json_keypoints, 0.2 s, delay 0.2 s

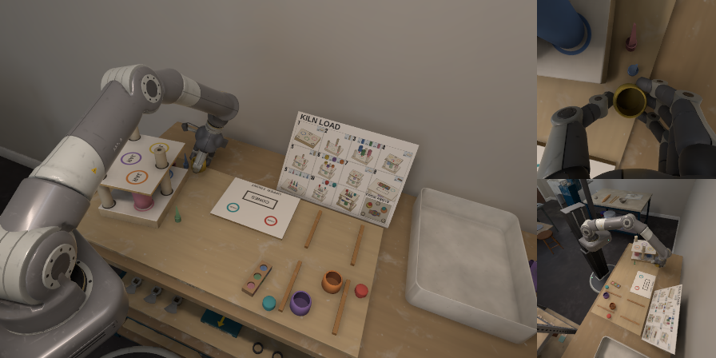R 670 336 874, -19 28 -94, 83 56 0, 47, tips 0 -31 175, 30 24 176, 0 39 179, -30 26 177. Base. Camera 56 -460 1711, 59 44 -67, 66 -75 8
{"arm": {"points": [693.2, 302.0, 986.5, 642.3, 317.3, 873.8, 697.5, 354.7, 873.7], "thumb": [0.0, -30.6, 174.6], "index": [30.3, 24.0, 176.3], "middle": [0.0, 39.4, 178.9], "ring": [-30.3, 26.5, 176.7]}, "base": [0.0, 0.0, 0.000]}

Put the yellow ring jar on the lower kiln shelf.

{"arm": {"points": [708.8, 302.4, 1073.1, 663.8, 321.6, 960.4, 707.6, 351.2, 960.4], "thumb": [0.0, -30.3, 175.1], "index": [30.3, 29.0, 177.3], "middle": [0.0, 29.8, 178.0], "ring": [-30.3, 30.9, 178.2]}, "base": [-0.1, 0.0, 0.000]}
